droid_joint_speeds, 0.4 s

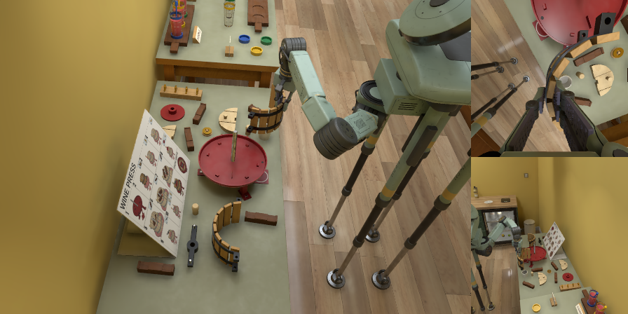R joints -59 110 62 129 57 98 -140, 531 -72 235, 0 0 -100, 88 -47 0, 15. Torso joints 618. Base. Camera 738 1049 1180, -3 -67 -74, -100 -3 6

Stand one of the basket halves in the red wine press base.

[-0.49, -0.08, 0.12, -0.26, 0.17, 0.12, 0.07, 1.00, 0.001, 0.000, 0.000, 0.000]
